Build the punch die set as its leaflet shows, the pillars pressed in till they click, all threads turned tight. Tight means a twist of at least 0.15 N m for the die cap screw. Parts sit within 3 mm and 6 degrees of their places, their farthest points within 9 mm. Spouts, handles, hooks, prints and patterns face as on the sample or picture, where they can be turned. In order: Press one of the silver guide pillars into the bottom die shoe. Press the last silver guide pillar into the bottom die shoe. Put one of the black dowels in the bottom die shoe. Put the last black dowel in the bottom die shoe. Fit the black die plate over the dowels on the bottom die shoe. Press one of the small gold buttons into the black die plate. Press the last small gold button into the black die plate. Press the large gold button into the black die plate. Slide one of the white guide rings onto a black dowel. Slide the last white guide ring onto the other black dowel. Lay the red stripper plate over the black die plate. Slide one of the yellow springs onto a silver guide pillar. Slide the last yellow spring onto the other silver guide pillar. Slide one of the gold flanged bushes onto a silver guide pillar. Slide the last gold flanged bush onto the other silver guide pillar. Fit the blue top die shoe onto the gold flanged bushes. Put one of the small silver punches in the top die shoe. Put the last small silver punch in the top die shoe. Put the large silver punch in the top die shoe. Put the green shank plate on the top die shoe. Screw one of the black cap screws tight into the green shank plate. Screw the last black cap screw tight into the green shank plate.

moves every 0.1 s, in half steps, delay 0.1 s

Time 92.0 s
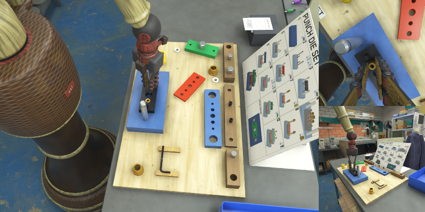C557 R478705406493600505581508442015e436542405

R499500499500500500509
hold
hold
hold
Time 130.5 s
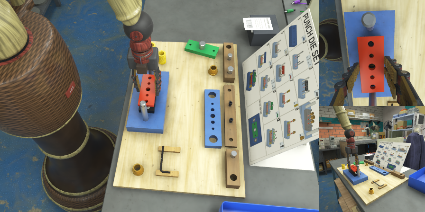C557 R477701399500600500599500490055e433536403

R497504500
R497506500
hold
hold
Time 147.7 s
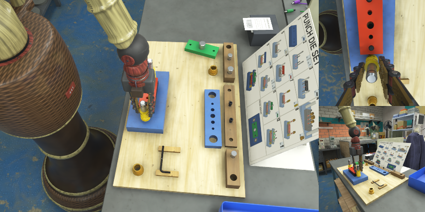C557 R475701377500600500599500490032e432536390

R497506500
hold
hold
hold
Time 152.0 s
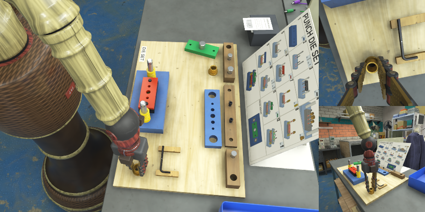C557 R469716333500600500596500473026e432551361

R501428510
R499408525
R504402555
R506414587
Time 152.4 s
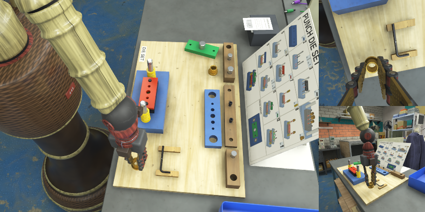C557 R469701336501600499596499473026e425537369

R511424604501500501500
R515428608
R515430608
R511434607
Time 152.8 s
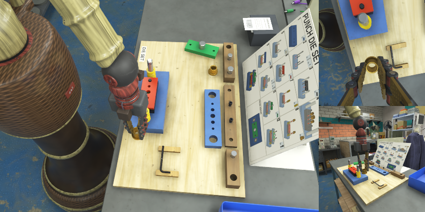C557 R472685357500600499596499473026e420525385

R508446595
R506464581
R505492550
R502514520
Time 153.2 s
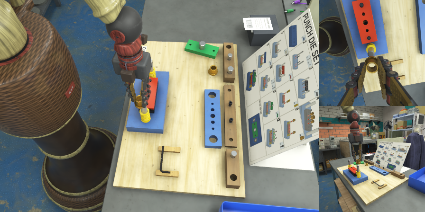C557 R474675376500600499596499473026e417520395

R500516503
R499506499
hold
hold
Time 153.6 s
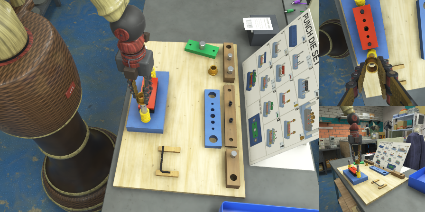C557 R475679377500600500596500473026e418521394

hold
hold
hold
R499496496
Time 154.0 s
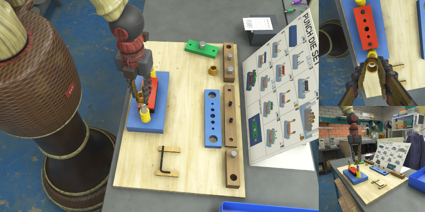C557 R475678377500600500596500473026e418521394

hold
hold
hold
R496506498
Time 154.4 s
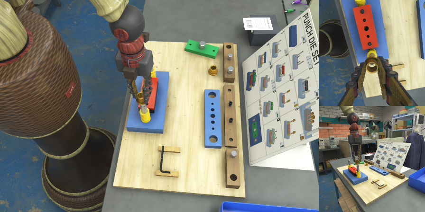C557 R475678377500600500596500473026e418521394

R496516498
R497522500
R499522499
R499528499
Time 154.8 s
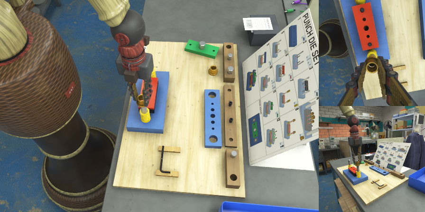C557 R475683377500600500596500473026e421524393

R497538500
R497544500
R497544500500500500512
R496534498
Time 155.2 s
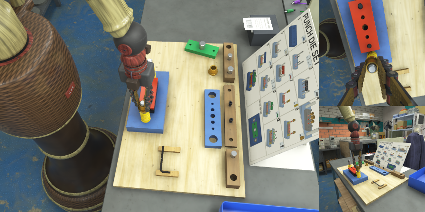C557 R475693377499600500596500473026e427530391

R496520498
R496506498
hold
hold
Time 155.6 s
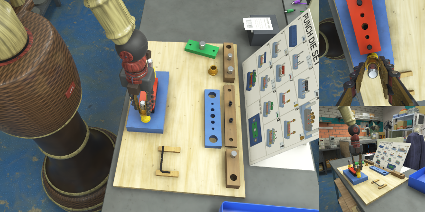C557 R474696377500600500596500473038e429532391

hold
hold
hold
R497480500
R499458501
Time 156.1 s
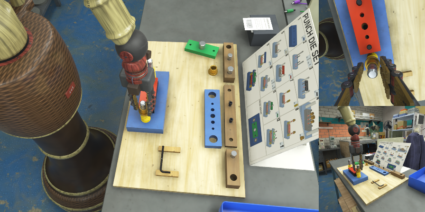C557 R474695377500600500596500473038e428532391

R505428506
R515418516501494499506
R542448540500474500500
R571494566500456500500
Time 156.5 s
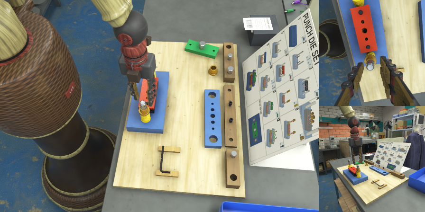C557 R479681381501600500598499480038e423524395

R590524578500446503500
R593530578501444501500
R587532578501444499500
R583530576500444497500
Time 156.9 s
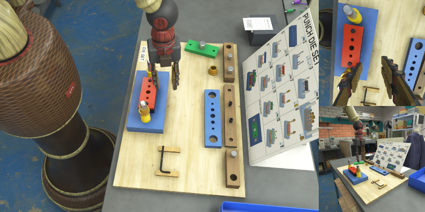C557 R499688397499600499598501520044e437533403

R583526576501444499500
R584528578501444499500
R587530578503444497500
R587532578503444497500
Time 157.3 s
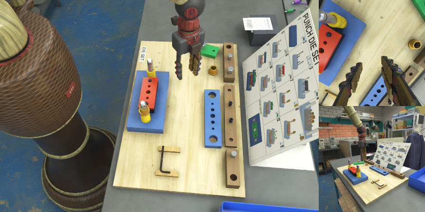C557 R517694414499600499582501557044e449544412

R587530575501444499500
R583530573500444497500
R576534569502450496500
R562540557503458497500
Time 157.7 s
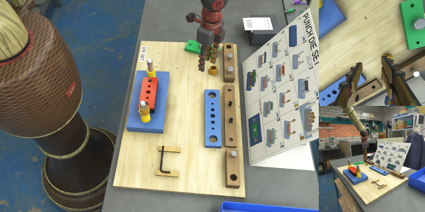C557 R535702429499600499553501585044e460558420

R538540533501476499500
R515534513
R501518501502498496500
R496504498
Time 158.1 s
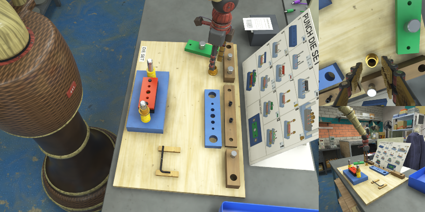C557 R541710434500600500544500590044e464567423

Re501524499
hold
hold
R499508499
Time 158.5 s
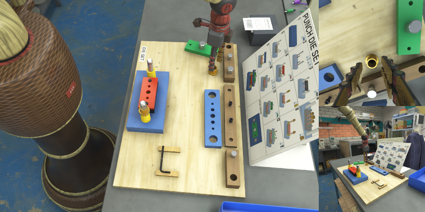C557 R541710434500600500543500590044e464567423

R497518497
R497526497
R499524499500500500472
R497516500
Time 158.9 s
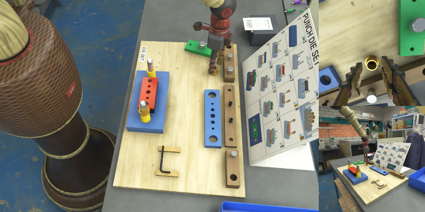C557 R541715434500600500543500590044e465571423

R497508500
hold
hold
hold
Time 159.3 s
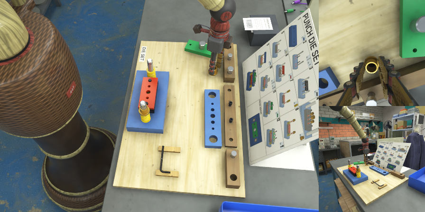C557 R541717434500600500543500590027e465572423

hold
hold
hold
hold
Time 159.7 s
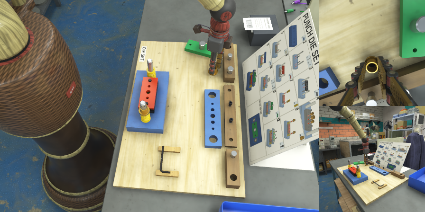C557 R541717434500600500543500590026e465573423

hold
R496494498
hold
R497494497
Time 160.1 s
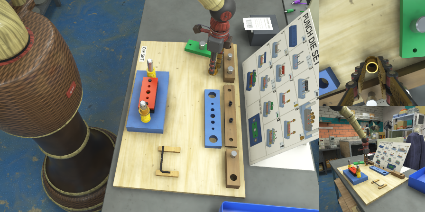C557 R541716434500600500543500590026e465572423

hold
hold
R497480500
R496460498
R492432497
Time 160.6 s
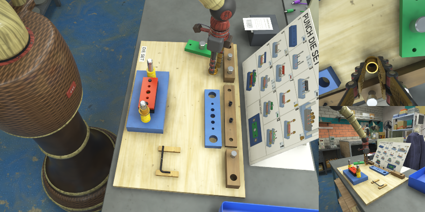C557 R541713434501600500543500590026e464569423

R479416495
R451414491500496500500
R417426483499494501500
R398440480500492503500
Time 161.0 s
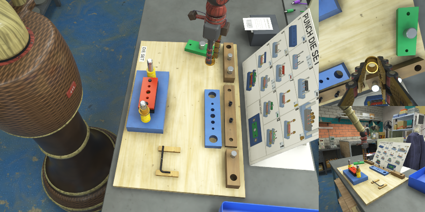C557 R531697432501600500541500591026e455552422

R393446478500490503500
R392450477500490503500
R392450477500492503500
R392448477500492503500
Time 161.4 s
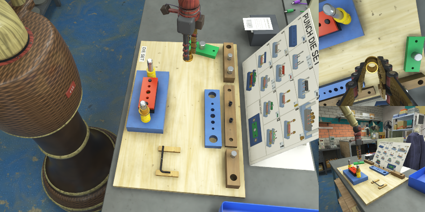C557 R509686428501600500535500594026e440536419

R392448477500490503500
R398452480499490501500
R407458482499492501500
R423474484500494503500
